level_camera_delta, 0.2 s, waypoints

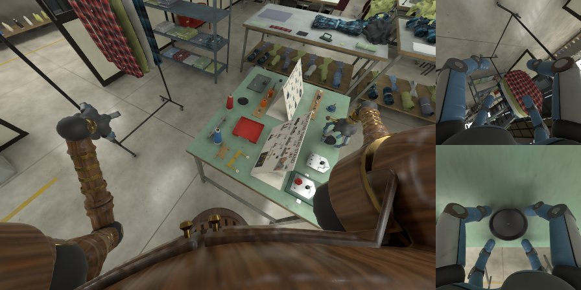R 790 844 570, 0 100 0, 97 0 23, 102, tips 0 -61 179, 61 0 179, 0 61 179, -61 0 179. L -573 554 472, -40 64 65, -82 6 -57, 112, tips 0 66 179, 66 0 179, 0 -66 179, -66 0 179. Base. Head -11 58. Camera 871, 0 85 52, 100 0 0

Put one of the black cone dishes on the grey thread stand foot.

R500502500500500500501t500500500i501500500m500501500r499500500 L500500500500500500499t500500500i500500500m500500500r500500500 B500500500 E500500
